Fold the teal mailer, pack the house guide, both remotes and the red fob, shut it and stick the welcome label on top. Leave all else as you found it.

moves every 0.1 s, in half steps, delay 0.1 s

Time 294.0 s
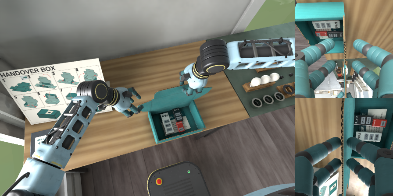C565 R541636329495598518528518406007t519489631i519512631m481512631r481488631e620573313 L491649315551584519474494596025t519521631i519479631m481479631r481521631e446589231

Rt500505500i500496500m500495500r500505500
Rt500505500i500495500m500495500r500505500
Rt500504498i500495498m500494498r500506498
Rt500511494i500483491m500483491r500517491
Rt500518489i500473483m500473482r500527483
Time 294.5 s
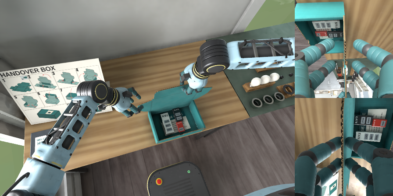C565 R541635329495598518528518406000t519493632i519509632m481508632r481492632e620573313 L491649315551584519474494596025t519521631i519479631m481479631r481521631e446589231

Rt500520488i500471481m500470480r500529480
R503500498512500504500
R503502498534500510500m500472481
R507508489554500516500
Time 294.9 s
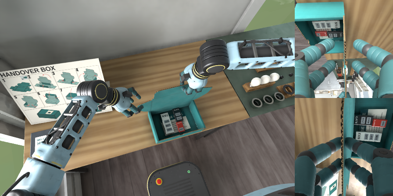C565 R541636329495598518528518406000t519494631i519507630m481507631r481494631e620573313 L491649315551584519474494596025t519521631i519479631m481479631r481521631e446589231

R511516472571500520500
R514526458577500523500
R516536450581500525500i500474483m500473482
R516546453582498527500
